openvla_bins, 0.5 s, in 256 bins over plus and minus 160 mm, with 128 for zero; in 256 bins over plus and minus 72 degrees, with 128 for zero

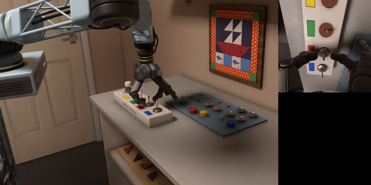R 44 39 1269, 8 93 35, 88 -24 42, 36, tips 0 -32 158, 30 112 167, 0 27 161, -30 112 167. Base. Camera 541, -8 -93 -35

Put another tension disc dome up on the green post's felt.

169 83 115 127 123 126 77 128 129 128 128 133 124 128 129 128 128 132 124 128 128 128
